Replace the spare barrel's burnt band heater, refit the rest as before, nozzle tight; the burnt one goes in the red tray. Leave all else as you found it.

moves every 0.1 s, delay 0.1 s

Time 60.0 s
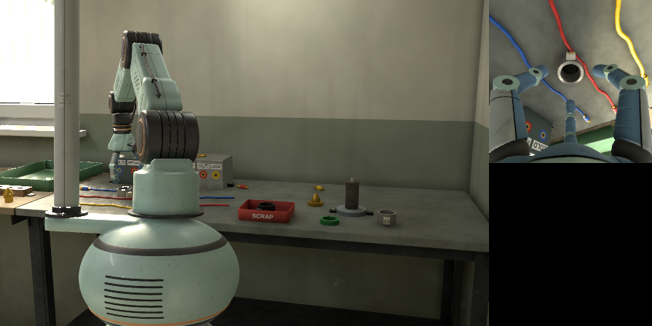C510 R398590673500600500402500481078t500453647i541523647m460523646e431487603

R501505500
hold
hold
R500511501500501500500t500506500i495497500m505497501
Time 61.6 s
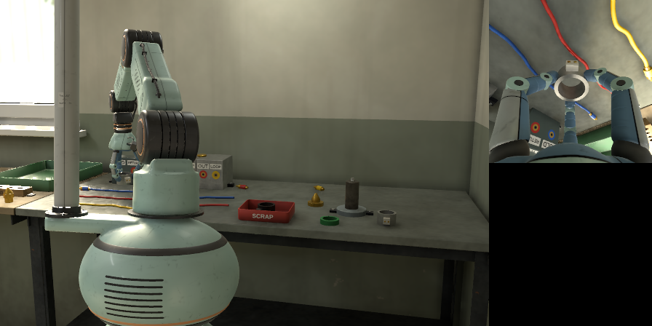C510 R399584673500600501400500493045t500471646i528516646m473514646e431485602

R528455492509513502500
R541466488512511502500
R548479485514508502500
R552487484516506503500
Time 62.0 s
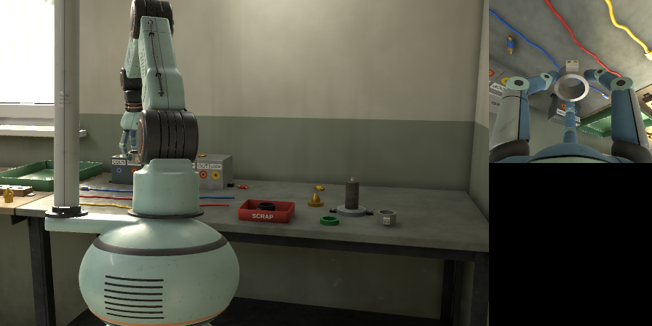C510 R416566669498598519401495512045t500471646i528516646m473514646e444463586

R554491484517506503500
R553494484515506502500t500526488m534484481
R553495484513506502500
R554496484510506501500
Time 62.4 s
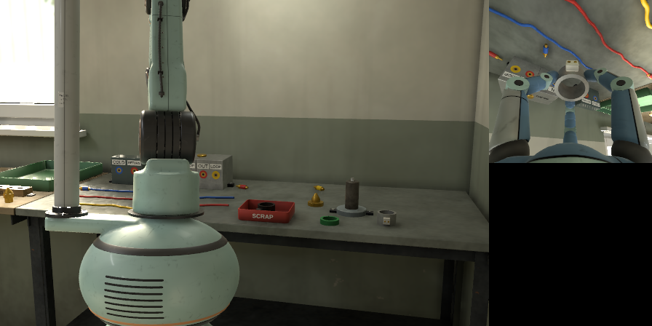C510 R436563664495592540402487518045t500471646i528516646m474514646e453454574

R553497485506506500500
R554498485503507498500
R554499486500507497500
R553499486499506497500
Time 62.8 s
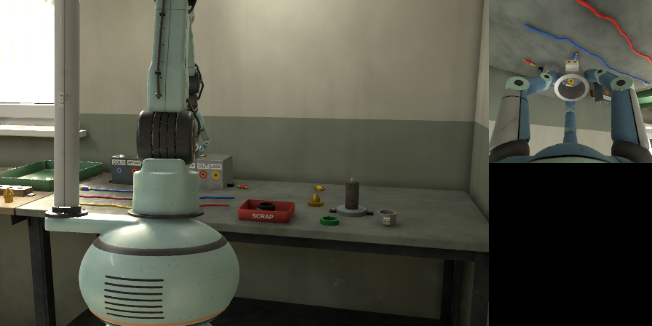C510 R460562658500588548404486525045t500471646i528516646m474515646e461449564

R554500486498507496500
R555500486498507496500
R554500486499507496500
R553500486499507496500
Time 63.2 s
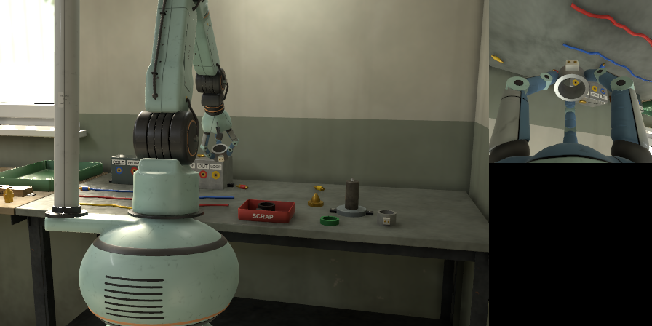C510 R487562651510588546407491536045t500471646i528516646m474515646e466447560

R553500486499507496500
R554500486499507497500i466480479m534485481
R554500485499507497500
R554500485499507496500
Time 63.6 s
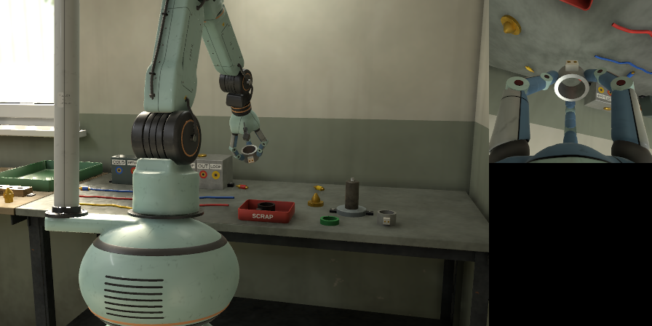C510 R508561646517588544411495544045t500471646i528515646m474515646e470448560

R554501486499507496500
R555502486497507498500
R555502486496506501500
R555504486494506504500
